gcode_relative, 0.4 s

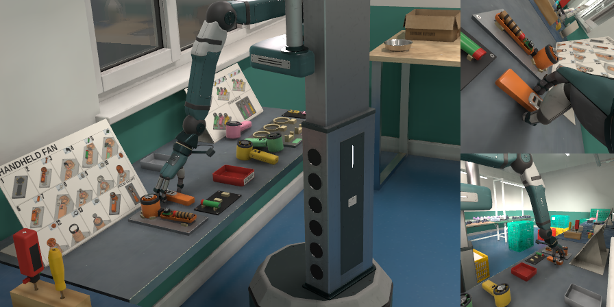R 120 588 20, 17 2 -98, -12 99 0, 56, tips 15 11 124, 21 82 126, 4 82 126. Base. Camera -1510 1743 939, 70 -61 -37, -67 -74 -6

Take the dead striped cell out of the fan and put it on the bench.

G91 G1 X-11.3 Y5.8 Z37.5 A0.0 B0.8 C0.0 S55.3
M100 (thumb) 0.8 1.1 -0.2
